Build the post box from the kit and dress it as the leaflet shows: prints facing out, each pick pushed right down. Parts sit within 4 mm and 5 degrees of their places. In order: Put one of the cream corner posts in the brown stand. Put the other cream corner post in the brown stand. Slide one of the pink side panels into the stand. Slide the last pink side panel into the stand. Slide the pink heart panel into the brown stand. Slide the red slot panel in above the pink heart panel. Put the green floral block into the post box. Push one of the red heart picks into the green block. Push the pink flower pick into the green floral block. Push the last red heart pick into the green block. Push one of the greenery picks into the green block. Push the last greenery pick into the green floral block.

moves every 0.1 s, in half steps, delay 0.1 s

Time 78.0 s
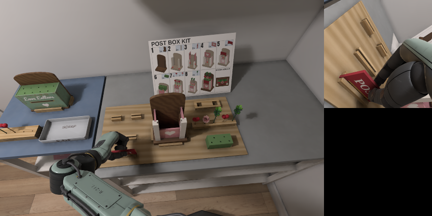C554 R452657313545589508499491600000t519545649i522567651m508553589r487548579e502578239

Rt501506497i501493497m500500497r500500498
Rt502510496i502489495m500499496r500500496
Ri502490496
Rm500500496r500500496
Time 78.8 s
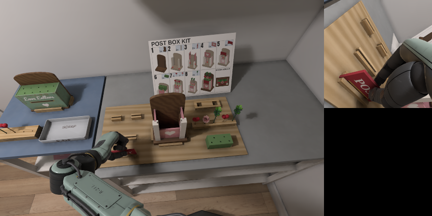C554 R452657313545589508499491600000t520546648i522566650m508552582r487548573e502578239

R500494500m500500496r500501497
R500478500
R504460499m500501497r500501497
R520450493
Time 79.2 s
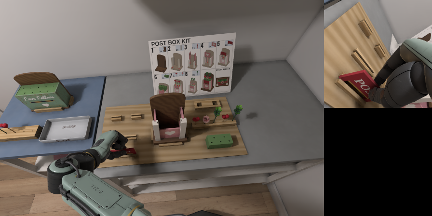C554 R452653313545589508499491600000t520546648i522566650m508552578r487550569e503579238

R538444489
R552440488m500501499r500502499
R559438487
R567434493
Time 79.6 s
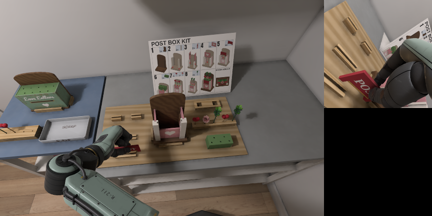C554 R461640311544589509498491600000t520546648i522566650m508554576r487551567e513584233

R574432501
R577432511
R578432521
R574436532
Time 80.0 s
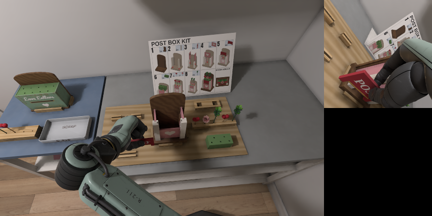C554 R477626312544589509498491600000t520546648i522566650m508554576r487552567e525589229

R571440542
R572448552
R567454559
R556470555
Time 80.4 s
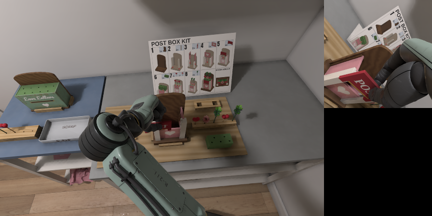C554 R493613321544589508499492600000t520546648i522566650m508554576r487552567e530590230

R544486547
R529508528
R513522513
R504520502
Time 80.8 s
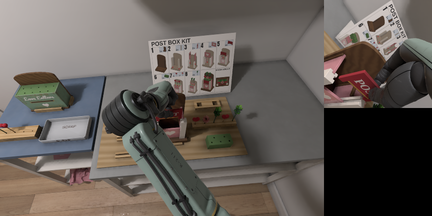C554 R501612330545589508499492600000t520546648i522566650m508554576r487552567e532589233

R500508500
hold
hold
R499504498503504500500
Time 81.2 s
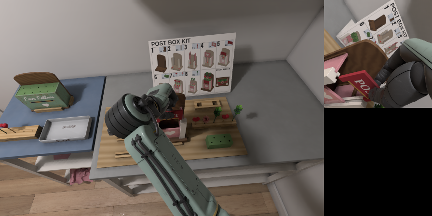C554 R501614330545589508499492600000t520546648i522566650m508554576r487552567e532590233

R499508498503506500500
R499508498
R500502500500502500500
R500500500
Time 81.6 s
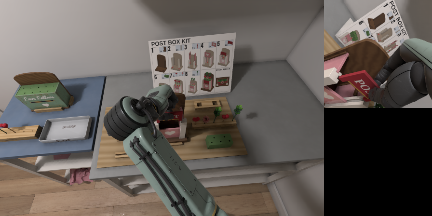C554 R501615330545589508501490600000t520546648i522566650m508554576r487552567e532590232

hold
hold
R500502500
R501504502
R503504503
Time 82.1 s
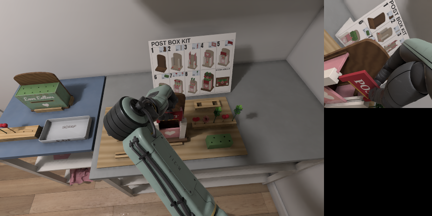C554 R501615330545589508502490600000t520546648i522566650m508554576r487552567e532590232

R503504503
R501506502
R500508500
hold
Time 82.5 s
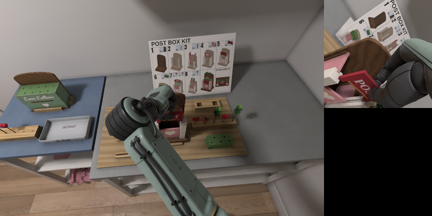C554 R501616330545589508502490600000t520546648i522566650m508554576r487552567e532590232

hold
hold
R500522500
R500544500t503510497
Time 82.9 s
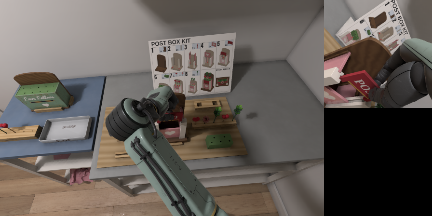C554 R501617331545589508502490599000t520546648i522566650m508554576r487552567e532590232

R502554499
R500554500
R500542500
R500524500
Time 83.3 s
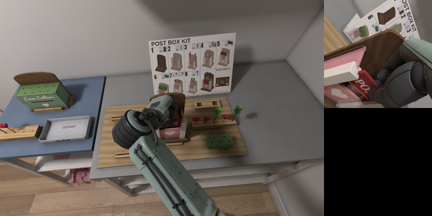C554 R501629330546589507502491600000t520546648i522566650m508554576r487552567e534590231

R500510500
hold
R502502499
hold
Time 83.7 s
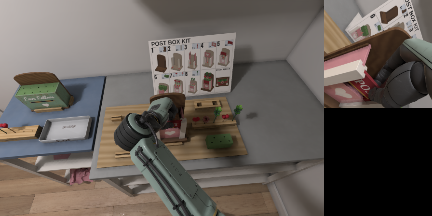C554 R501631330545589508502490600000t520546648i522566650m508554576r487552567e534590230

Rt502507498i501493498
R500500500t500502499i500498499
Rt500499500i500501500
hold
R500498500t500499500i500501500
Ri500501500
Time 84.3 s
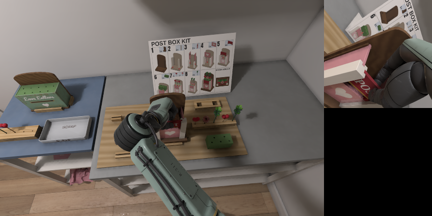C554 R501631330545589508502490600000t520545648i522568650m508554576r487552567e534590230

Rt501497500i500503500
Rt501497500
Rm500500501r500499501
R500496500t499498500i499502500m500498505r500498506
